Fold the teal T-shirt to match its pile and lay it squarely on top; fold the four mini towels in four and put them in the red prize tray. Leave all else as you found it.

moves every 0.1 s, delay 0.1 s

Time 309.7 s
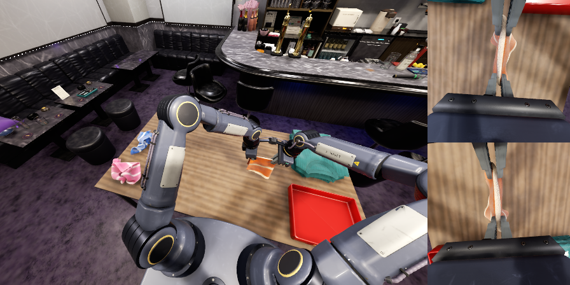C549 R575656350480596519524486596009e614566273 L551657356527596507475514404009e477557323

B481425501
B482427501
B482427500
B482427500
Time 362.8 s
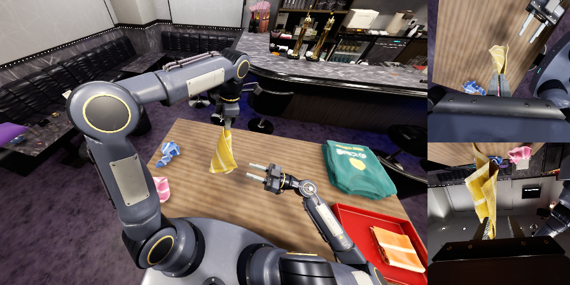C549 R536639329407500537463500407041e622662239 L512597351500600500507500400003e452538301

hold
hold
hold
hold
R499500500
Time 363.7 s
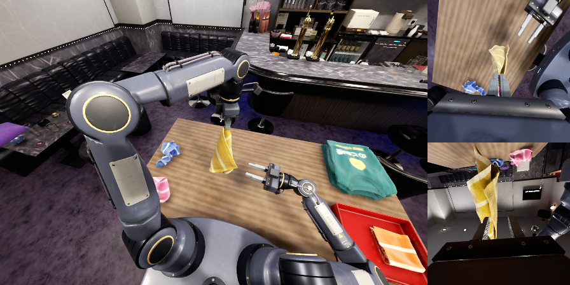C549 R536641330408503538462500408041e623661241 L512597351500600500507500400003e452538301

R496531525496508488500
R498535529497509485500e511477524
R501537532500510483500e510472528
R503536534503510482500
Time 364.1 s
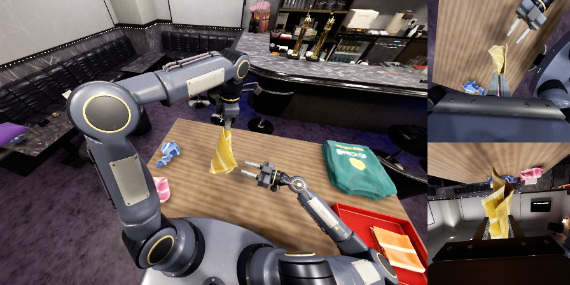C549 R535653341414520547453502412041e627653248 L512597351500600500507500400003e452538301

R506533536507509481500
R508526535511507480500e507455537
R508517533515505481500e504448539
R504507527516502487500e499447538
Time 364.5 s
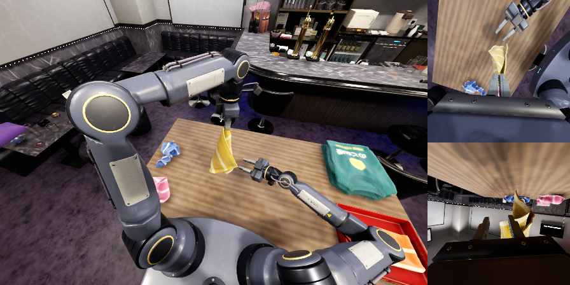C549 R537667355427536559446523419041e630639262 L512597351500600500507500400003e451538300

R497500517513500497500e495453532 Le502500501
R494496505508499507500e492459527
R493494495504497512500
R493491488501493514500e491465519
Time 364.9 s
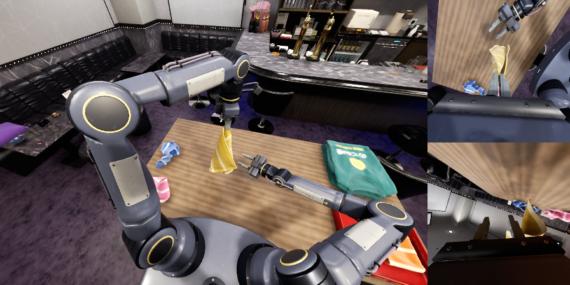C549 R537669363431529566446541426041e629619275 L512597351500600500507500400003e452538300

R494490483499491515500e489464519
R496488479498489515500e488465517
R499487476496488514500e488470514
R502485474495487513500e487470513
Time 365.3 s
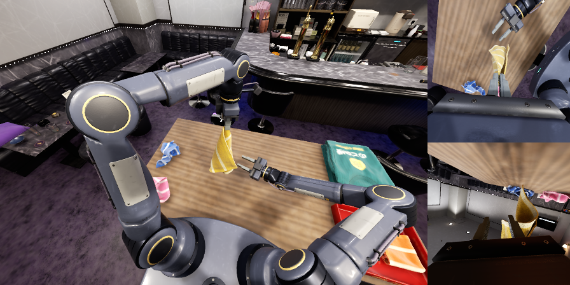C549 R535665357419515557448530420041e625605282 L512597351500600500507500400003e452538300

R503485472494487511500e487472511
R505486472493487509500e487475509
R506486474492487508500e488478507
R507487477492488507500e490483506
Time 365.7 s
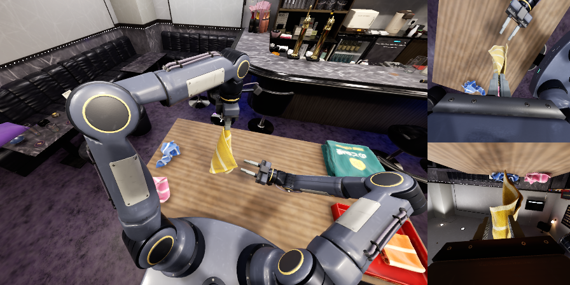C549 R537660346409505541460515410041e620594286 L512597351500600500507500400003e452538300

R507489480493490505500e491486505
R506490483495492504500e493487503
R504492487496494503500e494492503
R502495492
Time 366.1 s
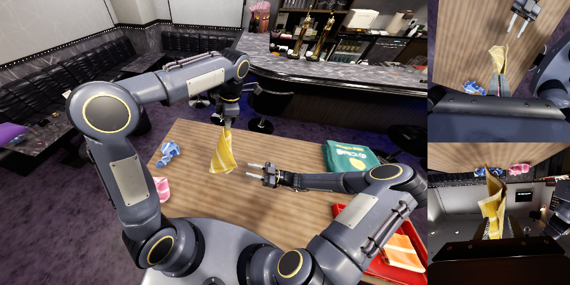C549 R540655338404501527473503404041e617587287 L512597351500600500507500400003e452538300

R500498497499498501500
hold
R499499499500500500500
hold
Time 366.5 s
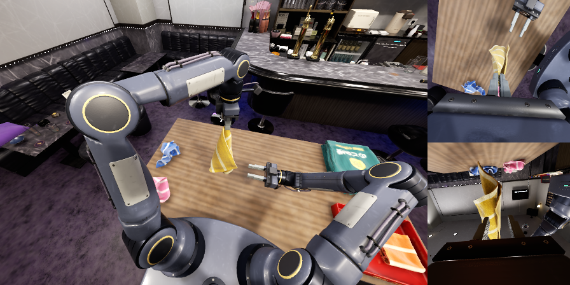C549 R540654336403500523477500403041e616586288 L512597351500600500507500400003e452538300

hold
hold
hold
hold
hold
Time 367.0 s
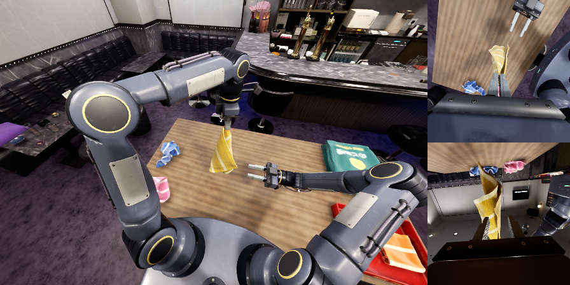C549 R540654336403500524476500403041e616586288 L512597351500600500507500400003e452538300

hold
hold
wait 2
R496500501500499500500
R492500503500498500497
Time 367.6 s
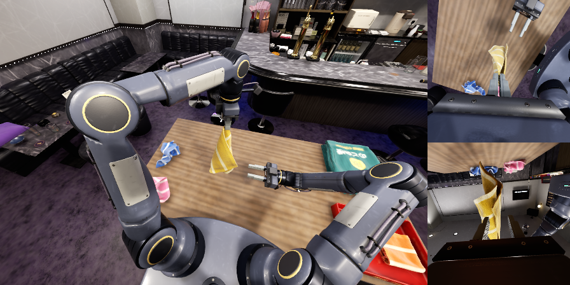C549 R540654336403500524476500403041e616586288 L512597351500600500507500400003e452538300

R487501506500496500500
R485501507500495500500
R483501506500495500500
R482500505500496500500
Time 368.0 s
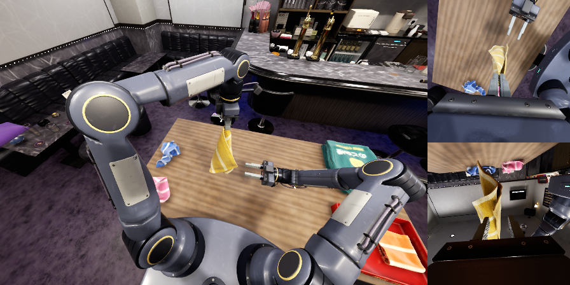C549 R536654338402500519481500402041e613587291 L512597351500600500507500400003e452538300

R481500504500497500497
R481499503500498500496
R481499502
R481500502
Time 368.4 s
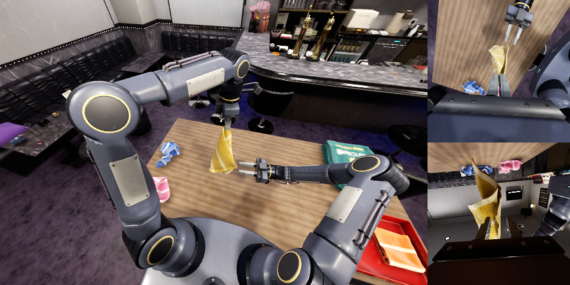C549 R529655340401500514486500401034e610589296 L512597351500600500507500400003e452538300

R484500501
R489499500
R494499499
hold
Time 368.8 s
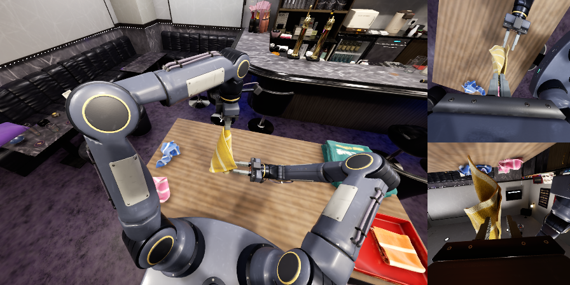C549 R523655341401500514486500401034e608590298 L512597351500600500507500400003e452538300

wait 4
R500499499
hold
R500499499
hold
hold
hold
R499499499500500500483
R499499500500500500466
R498499500
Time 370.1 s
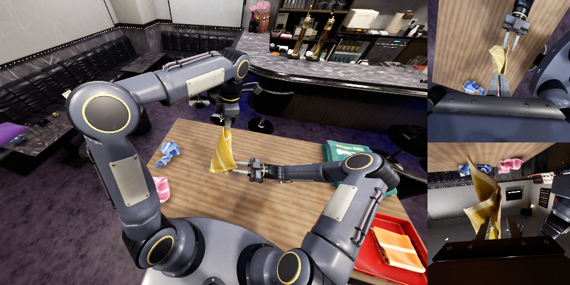C549 R522655341401500514486499401034e608590298 L512597351500600500507500400003e452538300

hold
hold
hold
hold
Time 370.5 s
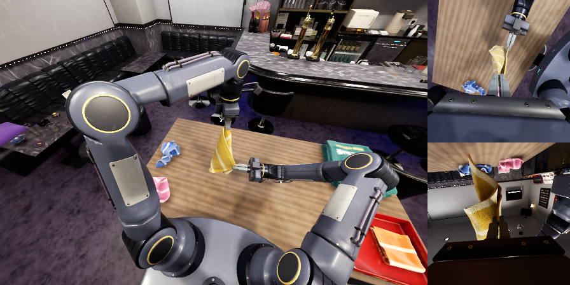C549 R522654341401500514486499401003e608590298 L512597351500600500507500400003e452538300

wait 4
R501499498500500498500 L499500500500496501500
R503499497498501496500 L498501500499492501500
R506499494497503493500 L498503501498488502500
R508498493496504492500 L497504502497485502500
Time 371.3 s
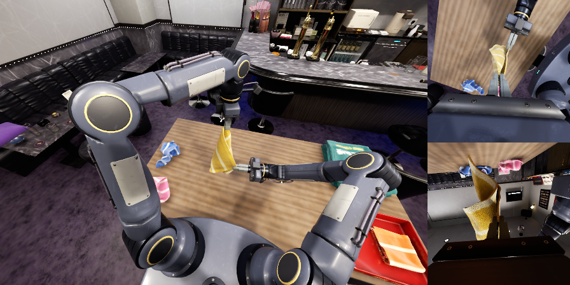C549 R523654341401502515485499401003e608588298 L512597351500600499512499401003e452538300

R510498492495504491500 L497504504496482502500
R509498492495503491500 L497504504496482502500
R509497492495503491500 L496505504496482502500
R509496492495504492500 L496505503497482502500
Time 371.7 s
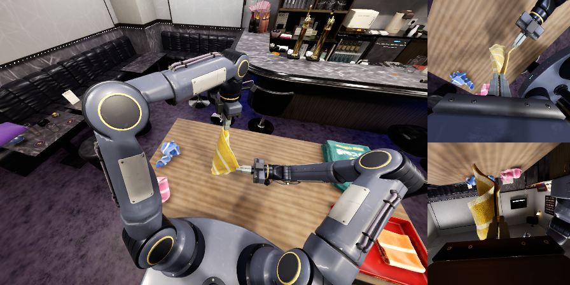C549 R526654338403515519480495402003e608579293 L511599353497600494535495406003e455539303

R509496491495504492500 L496506504497482502500
R509496491495504491500 L497507504497482502500
R510495491495504491500 L496507504496482502500
R510495491495504491500 L495507504496482502500
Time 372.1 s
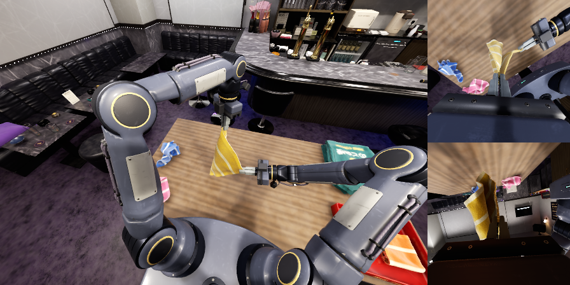C549 R530653335407528523474491404003e606569287 L510602355497599488557492419003e457540305

R510495491495504491500 L496508504496482502500
R509494492495504491500 L496508504497482502500
R509493492495504492500 L496509504497483502500
R509493492495503492500 L496509504497483502500
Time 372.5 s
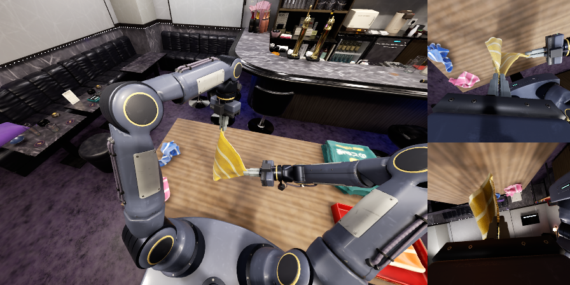C549 R535651332413541526467488406003e602559280 L508605357498598482576490436003e459542308

R509493492495503491500 L497510504497482502500
R509492492495504491500 L497510503496482502500
R509492492495504491500 L497510503496483502500
R509492492495504491500 L497510503496482502500
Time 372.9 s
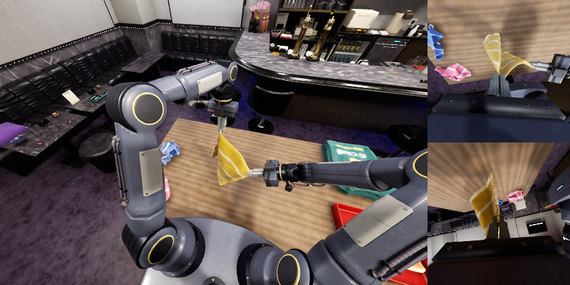C549 R539648329419553527461486409003e597550273 L507610359500597477590490458003e460543310

R508492493495504491500 L497510503497482502500
R508491493495504491500 L498511502497482502500
R507491493495504492500 L498511501497483502500
R507491493495504492500 L498512502497482502500
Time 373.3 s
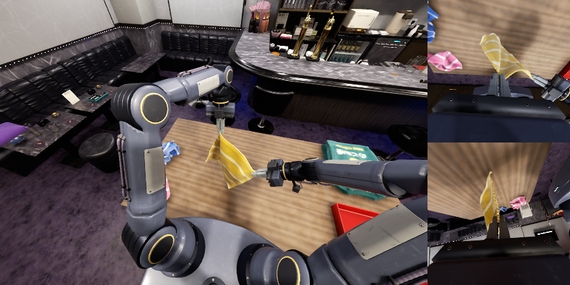C549 R543645326428565527454485413003e591543265 L507614360503596472598492482003e461545312

R507491494496504491500 L499511502497482502500
R507490495496504491500 L499511501496482502500
R506490495495504491500 L500512500496482502500
R506491495495504491500 L500512500496483502500
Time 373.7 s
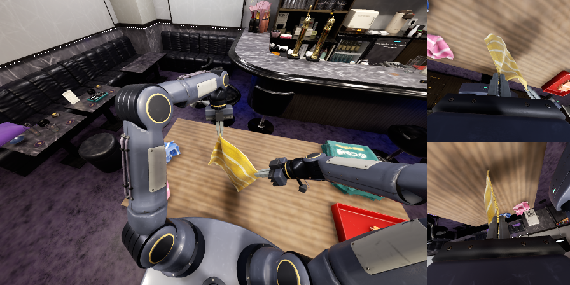C549 R546641324440575526447485417003e585537256 L506620361509594468599495511003e462547315

R506492495495504491500 L500511500497483502500
R506491495495504491500 L500510501497482502500
R505491495495504491500 L501510500497482502500
R505492496495504491500 L501511500496482502500
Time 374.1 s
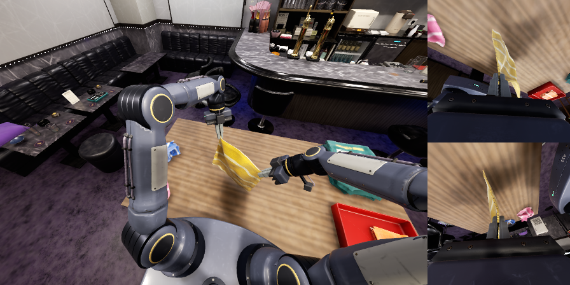C549 R548638322449583523441487420003e582535251 L507624362513593467595498532003e462547315

R505492496495504491500 L502511499496482502500
R505492496495504491500 L502510499496482502500
R504493497495504492500 L501509499497482502500
R504493497495504492500 L501509498497483502500
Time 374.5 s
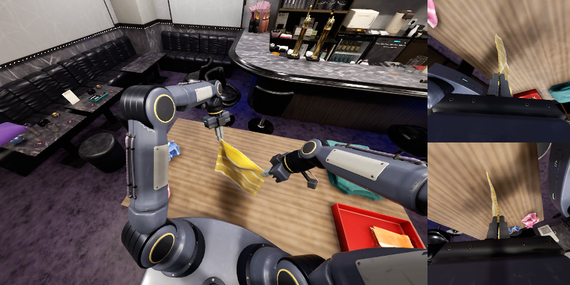C549 R551634321462590519436489424003e580534247 L507629362519592465583504555003e462548316

R503495497496503493500 L502507499498486502500
R502495497497502495500 L502505499498490502500
R501497498499502497500 L501502499499494501500
R500499499
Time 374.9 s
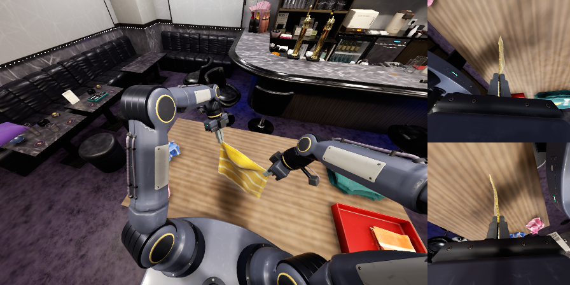C549 R552632320471594516432491428003e579533246 L508632362523591466570508571003e463548317

hold
hold
hold
hold
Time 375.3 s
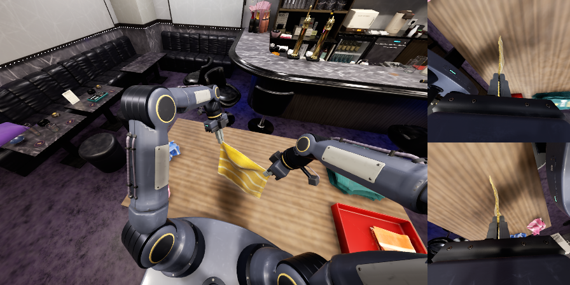C549 R552632320472595516431492428003e579533246 L508632362524591466568509572003e463548316

L500499498
R500499499500500500500 L501499498
hold
hold
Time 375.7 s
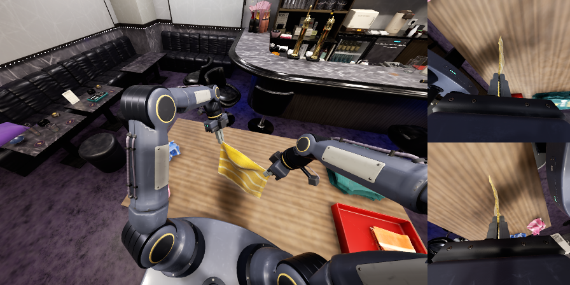C549 R552632320472595516431492428003e579533246 L508632362524591467569509572003e463548316

hold
hold
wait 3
R501504500 L501503501
R502509502500500501500 L502509503
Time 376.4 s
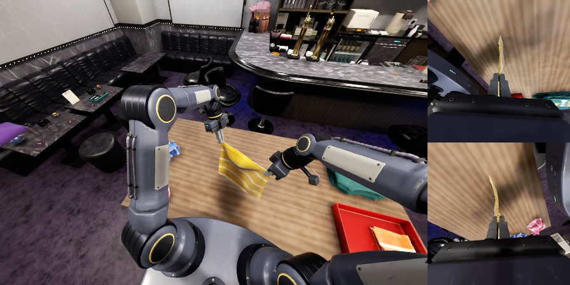C549 R552632320472595516431492428003e579533246 L509632362524591466569509572003e463548316

R505515505499500501500 L505515506499500500500
R508517508 L508517508
R511518510 L511518510499501501500
R512516511500500501500 L512516512
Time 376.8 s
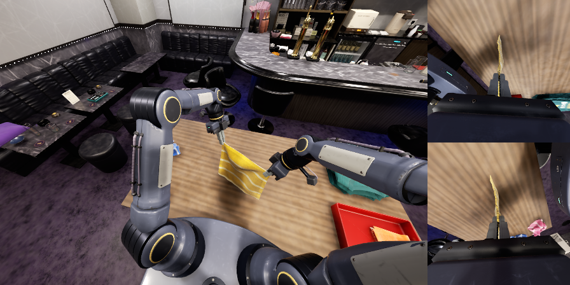C549 R554638322471595514431490428003e578534252 L511638364523591466569510572003e466552320

R514513513 L513513513
R515510515 L514510515
R516508516 L516508516
R516508516 L516508516
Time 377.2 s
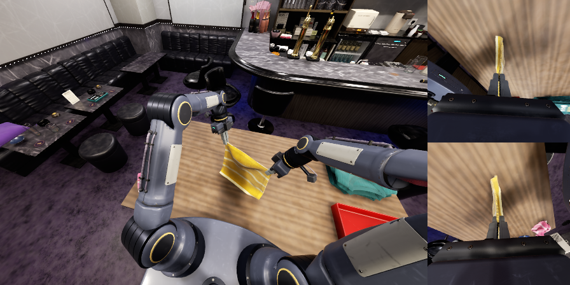C549 R560644328470594514432489428003e579536260 L516643370522591465569511571003e471559326

R515508515 L516508515
R515509515 L515509515
R515510516501501498500 L515510515501500498500
R515511516502501498500 L515511515502500498500
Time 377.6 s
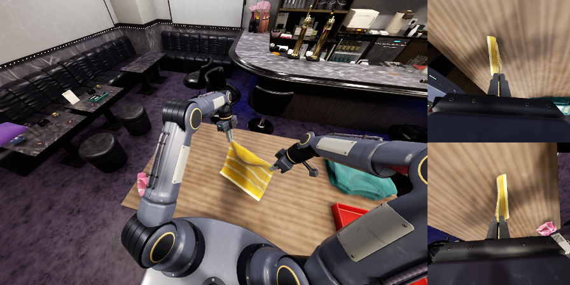C549 R566647334470594514432489428003e581539268 L523647377522591465569511571003e477567331

R514511515503500498500 L514512515502500498500
R515512514503500498500 L515512514502499498500
R514513515502500497500 L514513514503499497500
R514514514502501497500 L514513514503500497500
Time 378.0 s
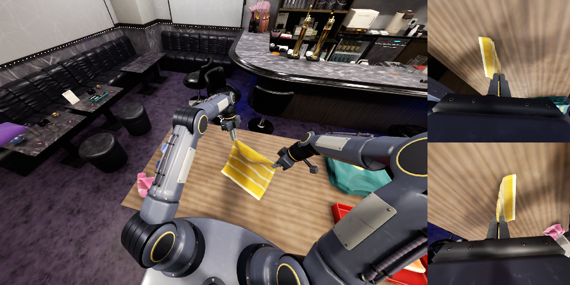C549 R573652341473595517431493428003e582543274 L529652383525591467569507572003e481577335

R513514514503500497500 L513514514503500497500
R514515514504500497500 L514516514503500497500
R513515513503500497500 L513516513503500497500
R512516513503501497500 L512516512503500497500
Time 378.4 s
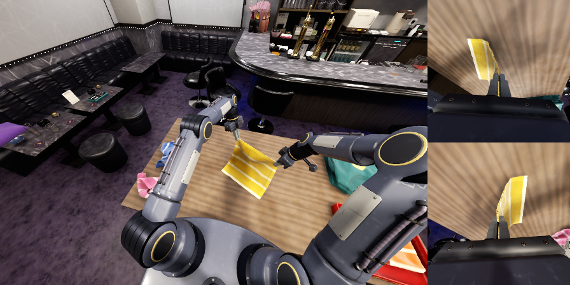C549 R579659347476595520431498427003e584547280 L535658389528591470570502572003e484587338

R512517513504501497500 L512517512504500497500
R511517512504500496500 L512517511504500497500
R509514509503500497500 L510514509503499497500
R506510506502500498500 L506510506502499498500
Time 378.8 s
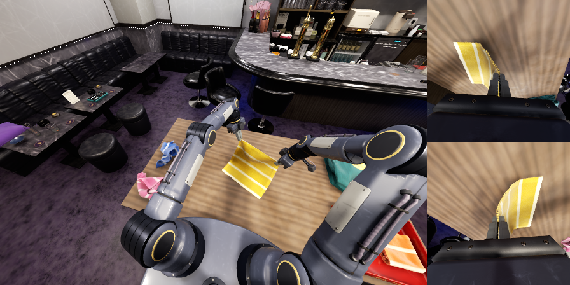C549 R584666353480595524431504428003e586552286 L540666395532591474570496572003e487598340

R503505503 L502505503
R501501501501500499500
L499499499501500499500
hold
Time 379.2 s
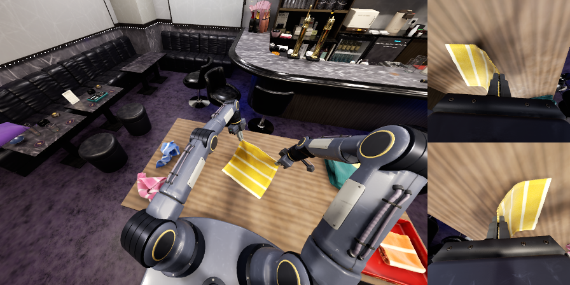C549 R586669355482595526431506428003e587554288 L542668397533591476569494572003e489605340

hold
hold
hold
hold
R497500496501500499500 L497500496501500500500
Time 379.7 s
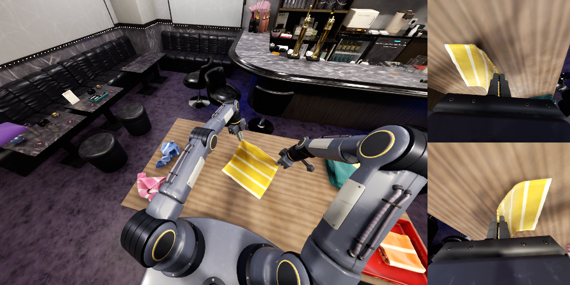C549 R586669355482595526431507428003e587554288 L542668397534591477569493572003e488604340

R495501493503500497500 L494501492503500499500
R492502489504500495500 L490502488506499498500
R489503487505500494500 L488504484508499497500
R488505486505500493500 L487506483508499497500
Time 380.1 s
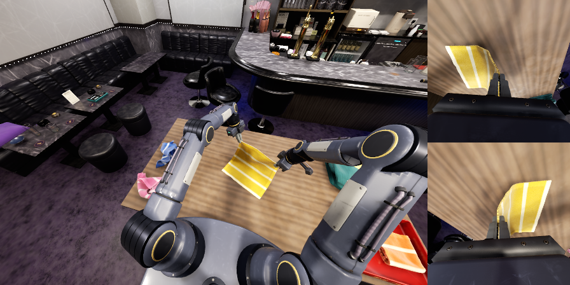C549 R583670351487594530432514428003e584552286 L539670393536592483568486572003e483587338

R489506486506500493500 L487507483508499497500
R490507486506500493500 L487507485508499497500
R490507486505500494500 L488507485508499496500
R490508486505500494500 L489508485507499496500
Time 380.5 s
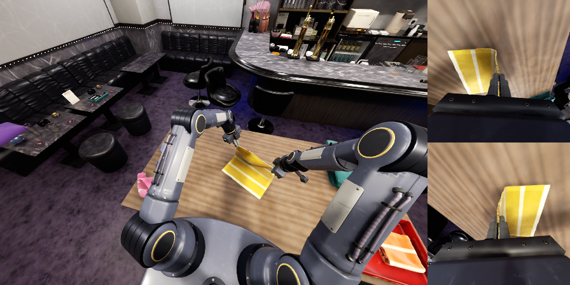C549 R579673346495593537433524429003e581550286 L535673388540591493567476571003e478577336

R490509487505499495500 L489509485506499496500
R490510487506499495500 L488510485505499495500
R490510487506499495500 L488510486505500495500
R491511487505500495500 L489510486505500495500
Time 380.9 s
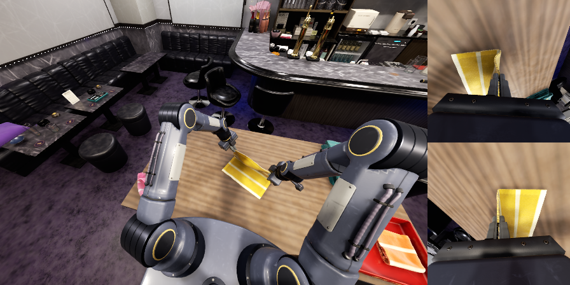C549 R575677341501590543436534431003e578550288 L531677382546589501564466569003e471571335

R491511487505500495500 L490511486505499495500
R491512488505499495500 L490511487505499495500
R491512488506499495500e488513519 L490512487505499495500
R491513488505499495500e487515520 L490513487505500495500
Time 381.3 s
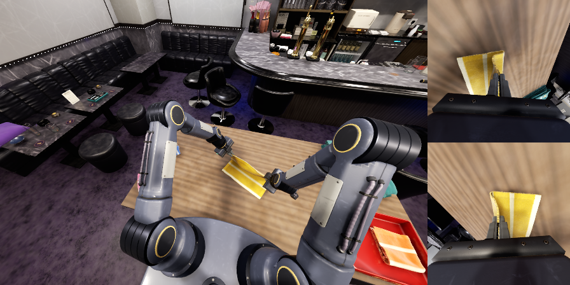C549 R572682336507587550439543433003e575553293 L527681377552585508561457567003e462571336

R491513488505499495500 L490514487504500495500
R492513489505500495500 L491514488504500495500
R493513489505500495500 L492513488504499496500
R492514489505500495500 L491514488505499496500
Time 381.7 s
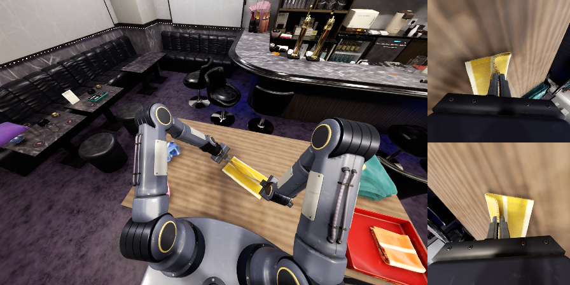C549 R569687332512582556443552436003e570560301 L523687372558581513557449564003e450577339

R492515490505499496500 L491514489505500496500
R493515490504499496500 L492515489504500496500
R494516490504500496500 L493515489504500496500
R494516490504500496500 L493516489504499496500
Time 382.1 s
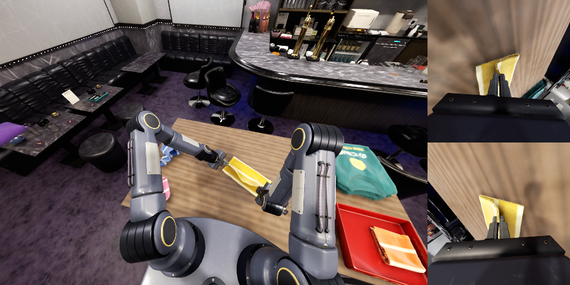C549 R566693328516578560447559439003e566571310 L520693368562577518554442561003e437587341

R493516491504499496500 L492516490503499496500
R495513493503499497500e487526513 L494513492503500497500
R496510495502500498500e489520509 L496509494502500497500
R499505496e494512504 L499505496
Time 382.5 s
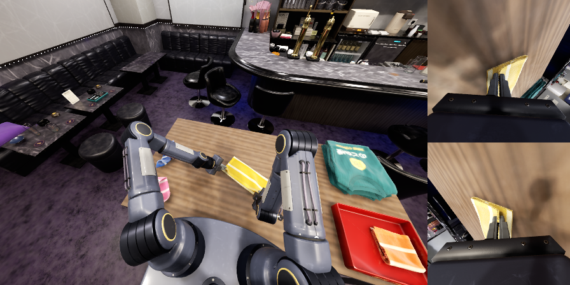C549 R563700325520574564450564441003e560585318 L517700364565572522550436558003e425601341

R500501498501500500500
L501500499501500500500
L500499499
L500499499
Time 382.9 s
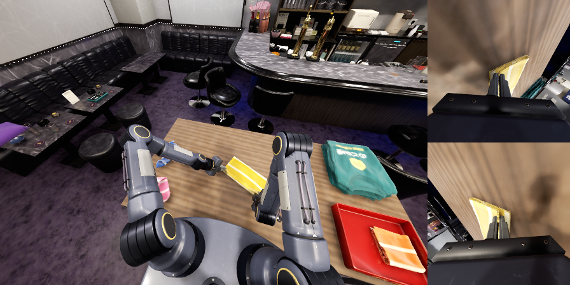C549 R563700325520574565450564442003e559586318 L517700364566572523550436558003e424603341

hold
hold
R497500496 L499499497
R495499494500500500511 L497499496500500501511
R496498495 L497498496
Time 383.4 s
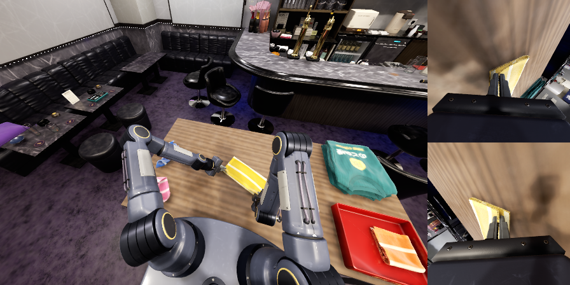C549 R562700324520574564450564442003e559586318 L517700364566572523550436558003e423603341

R499497498500500500519 L499497498500500500519
R500496499 L500496499
R500496499 L500495499
R499497498 L500497498
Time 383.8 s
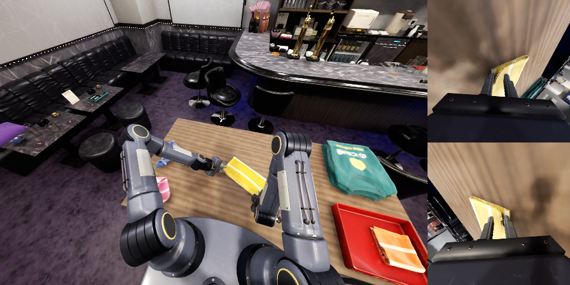C549 R562699323520574564450564442022e558586318 L516699363566572523550436558022e423602340

R498499497 L499498497
R497498495 L497498495
R496497494 L496497494
R496494494 L496494494
